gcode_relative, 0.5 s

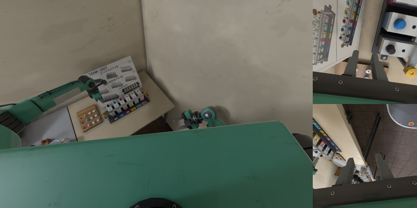R 315 -159 184, 4 67 -74, -82 -40 -41, 44. L 592 375 122, 0 0 -100, -88 -47 0, 26. Base. Head -6 61. Camera 120 -6 826, 49 -5 -87, -11 -99 0

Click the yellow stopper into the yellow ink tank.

T1 G91 G1 X0.0 Y0.4 Z0.1
T2 G91 G1 X-48.2 Y126.5 Z-41.4 A-0.1 B0.5 C0.0 S26.0
